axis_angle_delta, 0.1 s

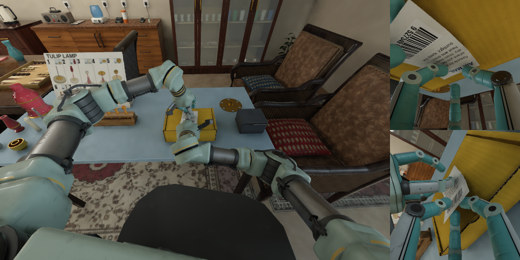R 529 105 102, 89 16 -42, -42 -8 -91, 15, tips 0 -15 146, 13 8 147, -14 8 146. L 625 116 99, 37 -20 -91, 3 98 -21, 28, tips 0 21 146, 19 -10 146, -20 -11 147. Base. Head 9 47. Camera 87 3 543, 67 11 -73, 16 -99 -1

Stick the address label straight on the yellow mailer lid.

right position: 0.0 0.0 -0.1; rotation: 0.12 0.97 0.19 0.1; gripper: 1.6; thumb: 0.0 -0.2 0.0; index: 0.1 0.1 0.0; middle: -0.1 0.0 0.0
left position: -0.2 0.2 -1.8; rotation: -0.03 0.96 0.29 1.2; gripper: 5.0; thumb: 0.0 1.8 0.5; index: 1.3 -0.9 0.5; middle: 0.0 0.0 0.0
base: 0.0 0.0 0.0
head: -0.1 0.0
